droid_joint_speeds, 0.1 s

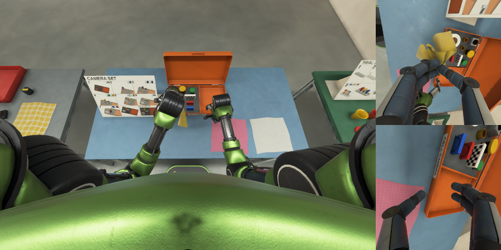R joints -9 -2 99 -4 -106 -16, 496 -148 117, 47 18 -86, 78 37 50, 50, tips 0 -34 145, 12 33 147, -12 33 146. L joints -32 -5 131 -28 -81 -148, 452 62 303, 20 -2 -98, 97 11 20, 0, tips 0 7 143, 12 -5 145, -12 -6 145. Torso joints 823. Base. Head 0 69. Camera 89 0 953, 36 0 -93, 0 -100 0

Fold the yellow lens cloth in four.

[0.07, 0.19, -0.19, 0.44, -0.17, 0.64, 0.61, 0.000, 0.000, 0.000, 0.000, 0.000, 0.000, 0.000, 0.000, 0.000, 0.00, 0.00, 0.00, 0.00, 0.00, 0.00, 1.00, 0.000, 0.000, 0.000, 0.000, 0.000, 0.000, 0.000, 0.000, 0.000, 0.000, 0.000, 0.000, 0.00, 0.00, 0.00]
